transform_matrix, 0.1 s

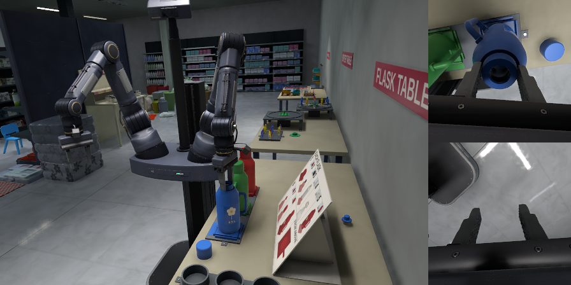R 404 -247 307, 0 0 -100, 82 -57 0, 53. L 287 311 216, 0 1 -100, 97 -24 0, 49. Base. Camera 1210 600 690, -90 -32 -30, -32 95 -6
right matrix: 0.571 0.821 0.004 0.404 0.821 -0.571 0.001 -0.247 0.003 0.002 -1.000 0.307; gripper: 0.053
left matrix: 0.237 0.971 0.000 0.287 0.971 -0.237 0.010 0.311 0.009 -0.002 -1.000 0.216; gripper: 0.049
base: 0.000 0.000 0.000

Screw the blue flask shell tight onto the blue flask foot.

right matrix: 0.571 0.821 0.004 0.404 0.821 -0.571 0.001 -0.248 0.003 0.003 -1.000 0.307
left matrix: 0.659 0.752 -0.009 0.287 0.752 -0.659 0.007 0.311 0.000 -0.011 -1.000 0.215; gripper: 0.039
